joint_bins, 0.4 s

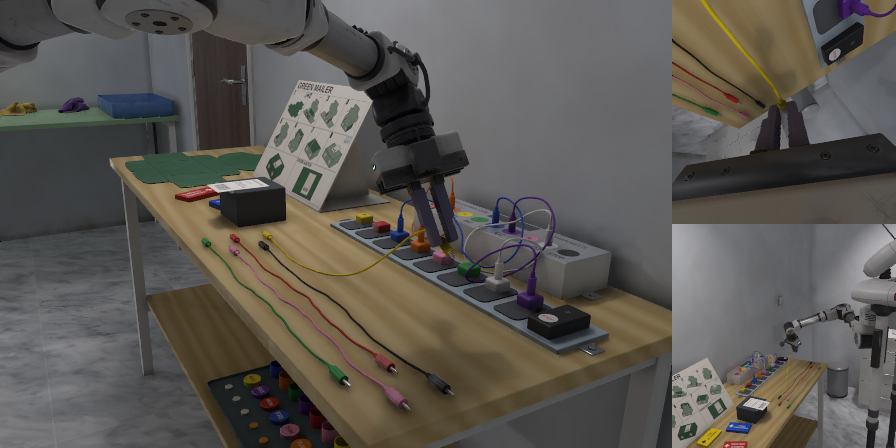R joints 47 102 -105 97 72 -87 -36, 813 -116 137, 20 -47 -86, 98 0 22, 11. Torso joints 682. Base. Camera 536 -773 368, 20 93 -30, 98 -21 0

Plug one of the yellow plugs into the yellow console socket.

115 120 155 108 142 129 160 1 128 128 128 128
